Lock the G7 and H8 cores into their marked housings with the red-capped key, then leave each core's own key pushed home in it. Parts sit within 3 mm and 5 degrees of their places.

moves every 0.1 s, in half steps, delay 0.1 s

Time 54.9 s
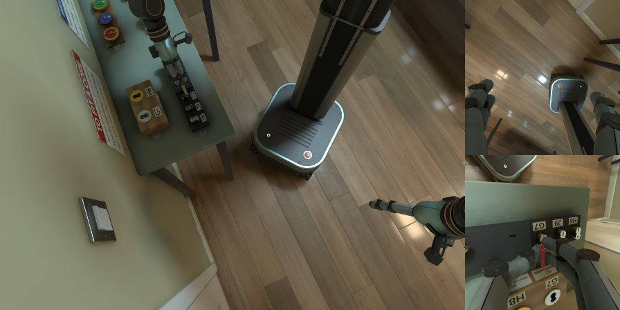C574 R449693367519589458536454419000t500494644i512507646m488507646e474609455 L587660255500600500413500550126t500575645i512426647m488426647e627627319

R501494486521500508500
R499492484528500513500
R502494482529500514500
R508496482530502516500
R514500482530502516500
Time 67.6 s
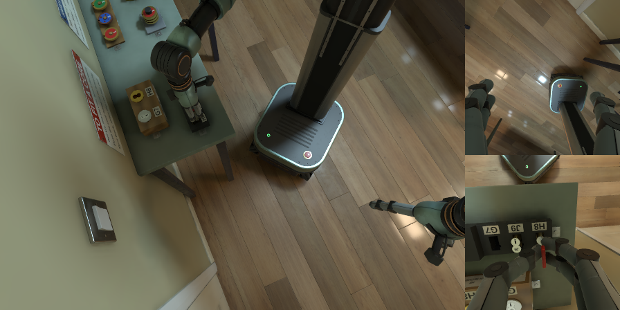C574 R460693340504600492539491408000t500494644i512506646m488506646e498633414 L587660255500600500413500550126t500575645i512426647m488426647e627627320

R501512504
R501524501
R501530501
R501530501t500527483m500474484
R503526503
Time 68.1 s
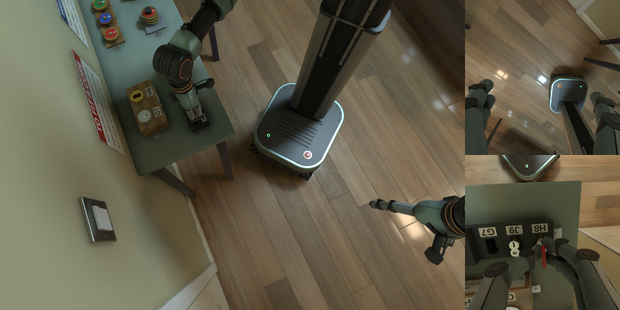C574 R460697340504600492539491408000t500494644i512506646m488506646e498633413 L587660255500600500413500550126t500575645i512426647m488426647e627627320

R500520503
R500512503
hold
hold
hold
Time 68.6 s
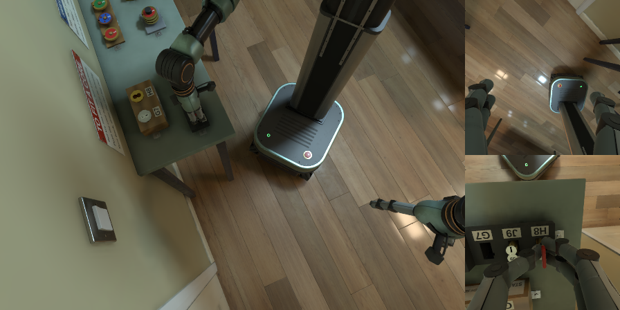C574 R460700340504600492539491408000t500494644i512506646m488506645e499633412 L588660255500600500413500550126t500575645i512426647m488426647e627627320

R500502503501514499500
R500500503500530500500
R500498503500538500500
R501498504500540500500
R501498501500536500500
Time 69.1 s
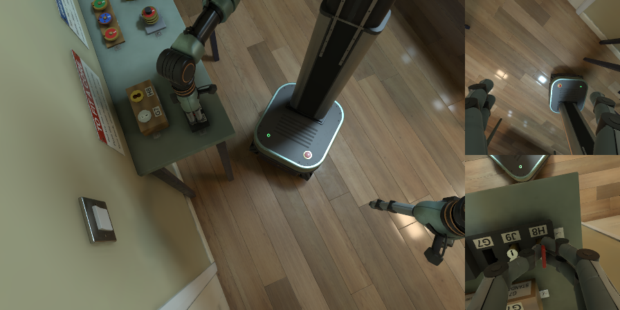C574 R460700340502600492523491403000t500494645i512506646m488506646e500633413 L587660255500600500413500550126t500575645i512426647m488426647e627627320

R501498501500532500500
R501498501500512500500
R500494503500494500500
R500486503
R500472503500496500500
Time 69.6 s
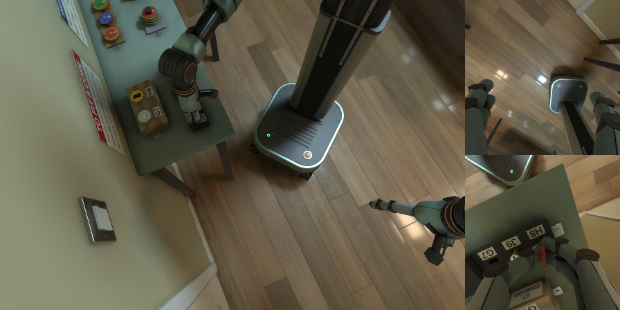C574 R460700340501600492507492401000t500494645i512506646m488506646e500633413 L587660255500600500413500550126t500575645i512426647m488426647e627627320

R501452501
R501440501
R501450501
R500464503
R501480501
